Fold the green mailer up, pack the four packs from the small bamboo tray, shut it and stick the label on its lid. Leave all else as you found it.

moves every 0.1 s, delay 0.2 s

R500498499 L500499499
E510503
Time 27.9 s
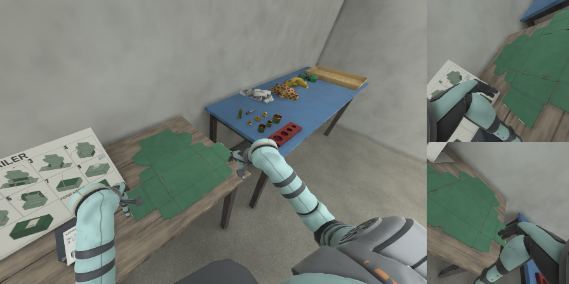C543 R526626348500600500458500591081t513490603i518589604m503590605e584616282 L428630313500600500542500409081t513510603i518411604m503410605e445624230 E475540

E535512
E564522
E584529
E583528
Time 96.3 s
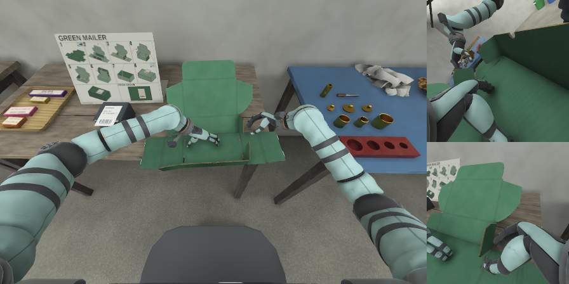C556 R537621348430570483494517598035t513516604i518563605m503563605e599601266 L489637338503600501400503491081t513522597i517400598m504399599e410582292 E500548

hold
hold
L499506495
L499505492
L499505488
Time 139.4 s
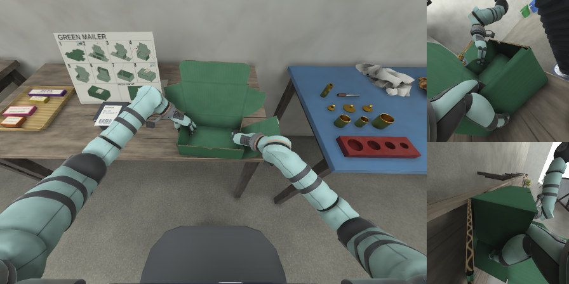C556 R526628346507558581400500509000t513533604i518542605m504542605e591612254 L470633352500600500400500504021t513475604i517444605m503441604e418591289 E500548

L497496499500500486500t501486496i500506499m500503500
L497498500499500489500t502485495i500507498m500503500
L497498500t502484494i500509497m500504499
L499498499500500501500t502483494i499511497m500504499
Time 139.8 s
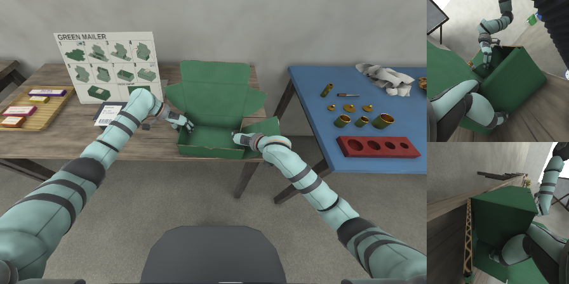C556 R526628346507558581400500509000t513533604i518542605m504542605e591612254 L469633352517598500402517504013t513471603i518447604m503444604e417593286 E500548

Rt505527486m500490494 L500499499501500507500t502484494m500504499
L501499499501500511500t502483493i499512496m500504499
L503499499500500513500t502482492i500513495m500505498
Rm498493496 L503499500500500510500m501506498
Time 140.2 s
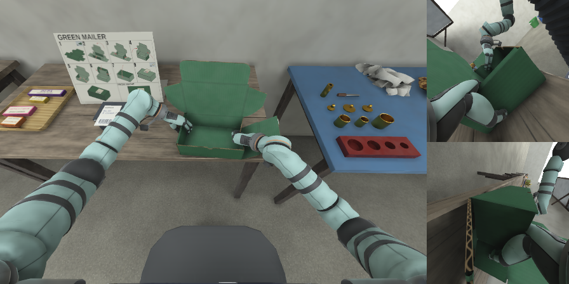C556 R526628346507558581400500509000t513533604i518542605m504542605e591612254 L468633352517599500401517504007t513467603i517449604m503447604e417593286 E500548

Lt502482492
Lm500503500
Rm498491495 Li499511496
Rt504524489i499485493 Lm500503499
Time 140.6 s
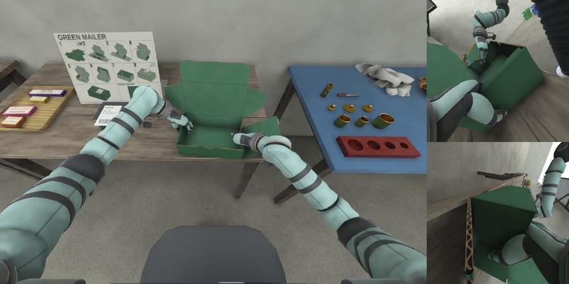C556 R526628346507558581400500509000t513533604i518543605m506542605e591612254 L468633352504600500400504504005t513467603i518451604m504449603e417591288 E500548

Rt502511496i499493497m500496498 Lt502480491i498512496m500504498
Rt501500500i501500500m503500500
Rt501499500i501501500m503501500
Rt501499500i501502500m501502500
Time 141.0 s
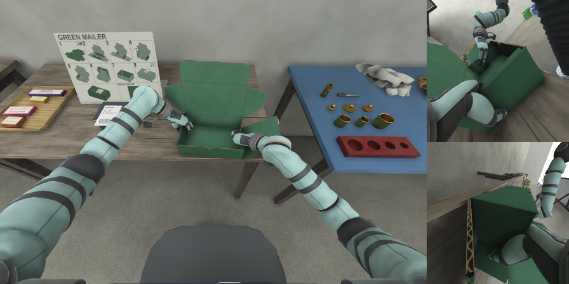C556 R526628346507558581400500509000t513533604i517543605m502542605e591612254 L468633352504600500400504504005t513467603i518451604m504449603e417591288 E500548

Rt501499500i500502500m501503500
Rt501497500i500504500m501504500
Rt500490500i500511500m501511500
Rt499488500m499511500
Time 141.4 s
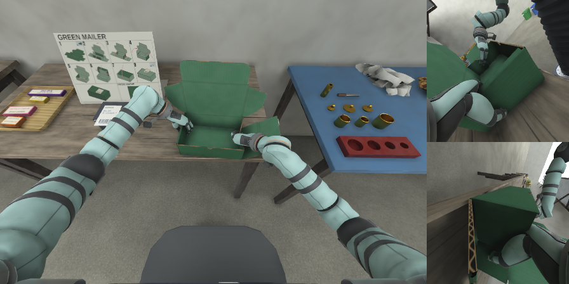C556 R526628346507558581400500509002t513530605i518545606m505544606e591612254 L468633352504600500400504504004t513467603i517451604m503449603e417591288 E500548

Rt499488499
Rt500496500m498504500
Rt500502500
hold
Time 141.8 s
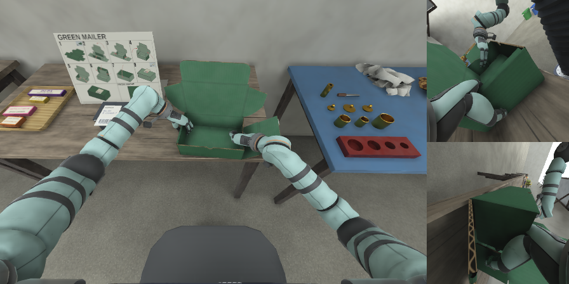C556 R526629346507558581400500509023t513519605i518555606m505555606e591612254 L468633352504600500400504504004t513467603i517451604m503449603e417591288 E500548

R501496499t500504500
R501490498
R500484498
R499479497e498499503
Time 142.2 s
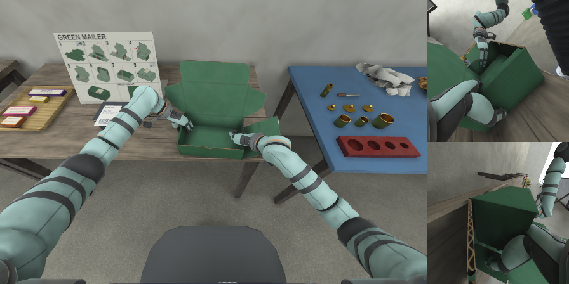C556 R526628346507558581400500509023t513521605i518556606m504556606e591612254 L468633352504600500400504504004t513467603i517451604m503449603e417591288 E500548

R496474495499501501500
R491470493
R482475492494501504500
R474484492489502508500
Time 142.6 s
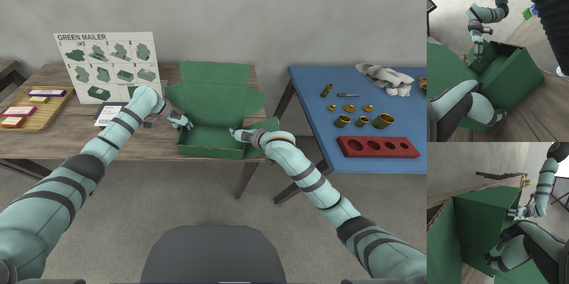C556 R526620345508559581400499510022t513522604i518556606m504557606e591612255 L468633352504600500400504504004t513467603i516451605m503449603e417591288 E500548

R468490493486503510500
R464493492485504510500
R463495492486504510500e466504512
R464495492486503511500e466503510
